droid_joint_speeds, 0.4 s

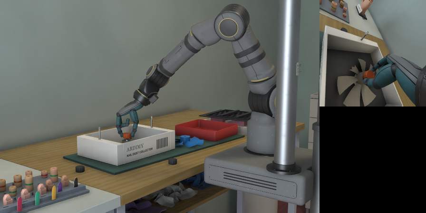R joints 109 -25 123 116 72 30 -73, 471 196 73, -1 -1 -100, 80 59 -1, 12, tips 14 21 104, 12 56 106, 6 37 56. Torso joints 458. Base. Camera -517 1225 385, 63 -76 -15, -77 -63 -1

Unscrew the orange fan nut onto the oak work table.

[0.49, -0.50, 0.08, -0.65, -0.06, 1.31, -1.09, 1.00, 0.000, 0.000, 0.000, 0.000, 0.000, 0.000, 0.000, 0.001, -0.004, -0.001, 0.000, 0.000, 0.000]
